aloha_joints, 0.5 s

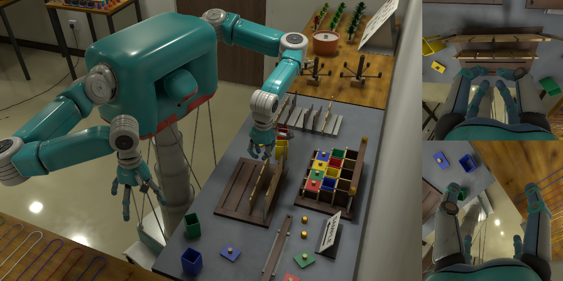R joints 31 83 -18 128 -86 102 26, 327 -385 289, -1 -1 -100, -91 -41 1, 126, tips 0 -73 123, 72 0 123, 0 72 123, -72 0 123. L joints 82 29 -79 93 -93 85 54, 418 55 187, -5 4 -100, 89 -45 -6, 21, tips 0 17 123, 17 0 123, 0 -17 123, -17 0 123. Torso joints 490. Base. Camera 976 -772 1045, -54 57 -62, 75 66 -5
[1.423, 0.501, -1.379, 1.627, -1.631, 1.491, 0.936, 0.17, 0.000, 0.017, 0.123, 0.017, 0.000, 0.123, 0.000, -0.017, 0.123, -0.017, 0.000, 0.123, 0.540, 1.456, -0.306, 2.239, -1.498, 1.777, 0.449, 1.00, 0.000, -0.073, 0.123, 0.072, 0.000, 0.123, 0.000, 0.072, 0.123, -0.072, 0.000, 0.123, 0.490, 0.000, 0.000, 0.000]

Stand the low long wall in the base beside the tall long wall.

[1.422, 0.505, -1.379, 1.632, -1.631, 1.491, 0.937, 0.18, 0.000, 0.018, 0.123, 0.018, 0.000, 0.123, 0.000, -0.018, 0.123, -0.018, 0.000, 0.123, 0.544, 1.452, -0.310, 2.238, -1.500, 1.779, 0.452, 1.00, 0.000, -0.073, 0.123, 0.072, 0.000, 0.123, 0.000, 0.072, 0.123, -0.072, 0.000, 0.123, 0.490, 0.001, -0.006, 0.139]
